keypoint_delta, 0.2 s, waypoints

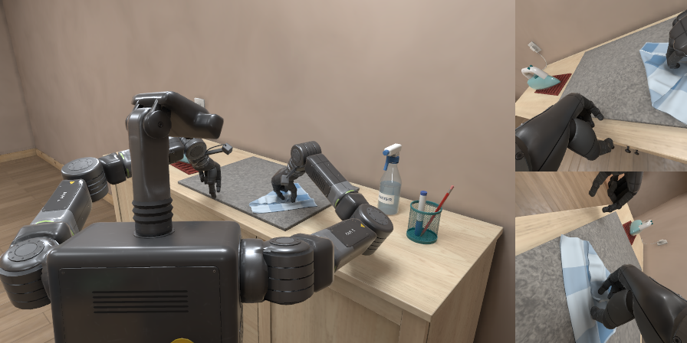R 91 538 1175, 23 93 27, -79 2 61, 14, tips 15 26 124, 15 67 125, 7 43 74, -10 40 66, -22 39 59. L -148 506 1169, 10 99 -3, -16 -1 -99, 23, tips 15 -20 124, 15 -73 126, 6 -44 75, -10 -40 66, -21 -39 60. Camera 566, -1 35 94, 100 2 0

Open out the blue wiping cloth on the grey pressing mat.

R499500501493499504506499495t500506500i500496500m500500500r500500500l500500500 L500500500t500500500i499499500m500500500r500500499l500500499
